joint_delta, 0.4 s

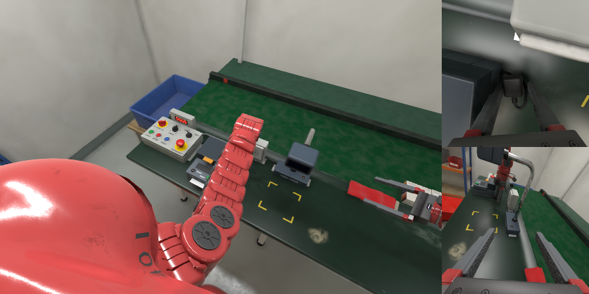R joints 37 30 -1 -7 61 -32 44, 672 -235 200, 25 89 -38, 96 -18 22, 80. L joints -26 20 20 8 14 -32 -170, 655 234 35, -4 10 -99, 32 -94 -11, 48. Torso joints 689. Camera 152 37 802, 56 32 -77, 50 -87 0

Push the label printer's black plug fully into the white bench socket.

L508508494493480504492500
